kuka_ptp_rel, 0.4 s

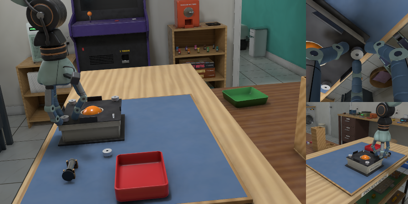R joints 4 15 119 1 37 167, 393 -29 83, 0 0 -100, -99 -14 0, 31, tips 0 -24 147, 20 11 146, -20 11 147. Torso joints 256. Base. Camera 583 -799 388, 4 94 -35, 100 -7 -6

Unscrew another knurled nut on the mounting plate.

GRIP(20.8)
SET_thumb({thumb_x 0.0, thumb_y 6.4, thumb_z -1.0})
SET_index({index_x -3.8, index_y -2.0, index_z 0.0})
SET_middle({middle_x 5.9, middle_y -2.8, middle_z 0.0})
